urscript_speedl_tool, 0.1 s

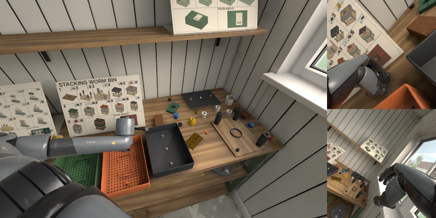R 538 173 -33, -10 82 56, -13 -57 81, 44, tips 16 16 123, 26 76 124, 6 77 125, -13 40 66. L -200 598 469, -18 98 4, 26 8 -96, 28, tips 17 -24 123, 26 -69 124, 6 -69 125, -13 -40 66. Base. Head 30 42. Camera 618, 0 67 74, 100 0 0

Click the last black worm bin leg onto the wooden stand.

speedl(in_tool([0.000, 0.000, 0.000, 0.00, 0.00, 0.00]), a=5) # right
rq_move(138) # right
set_thumb([0.000, 0.000, 0.000]) # right
set_index([0.000, 0.000, 0.000]) # right
set_middle([0.000, 0.000, 0.000]) # right
set_ring([0.000, 0.000, 0.000]) # right
speedl(in_tool([0.000, 0.000, 0.000, 0.00, 0.00, 0.00]), a=5) # left
rq_move(226) # left
set_thumb([0.001, -0.031, -0.014]) # left
set_index([0.000, 0.023, -0.006]) # left
set_middle([0.000, 0.025, -0.010]) # left
set_ring([0.000, 0.000, -0.016]) # left
set_base([0.000, 0.000, 0.00])
set_head([0.00, 0.00])
